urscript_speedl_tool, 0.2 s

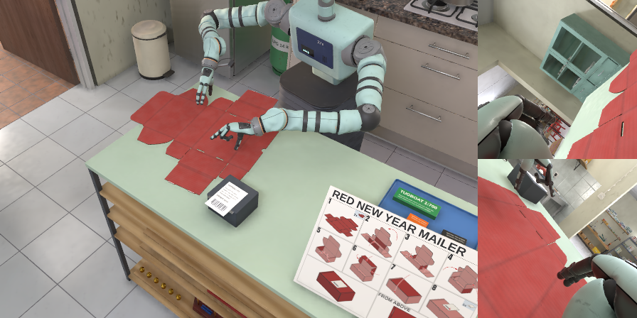R -125 1051 1376, -9 97 -24, -33 -26 -91, 81, tips 13 -10 103, 18 89 104, 3 90 105. L -43 1020 1086, -56 82 -13, 82 57 8, 60, tips 13 11 103, 13 -88 104, 5 -37 63. Base. Camera 1102, 0 71 70, 100 -1 0

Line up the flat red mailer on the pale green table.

speedl(in_tool([0.004, -0.015, -0.001, 0.02, 0.02, 0.00]), a=5) # right
rq_move(1) # right
set_thumb([0.000, 0.000, 0.000]) # right
set_index([0.000, 0.000, 0.000]) # right
set_middle([0.000, 0.000, 0.000]) # right
speedl(in_tool([-0.194, -0.099, 0.110, 0.38, -0.32, -0.55]), a=5) # left
rq_move(65) # left
set_thumb([0.000, 0.000, 0.000]) # left
set_index([0.000, 0.000, 0.000]) # left
set_middle([0.000, 0.000, 0.000]) # left
set_base([0.000, 0.000, 0.00])
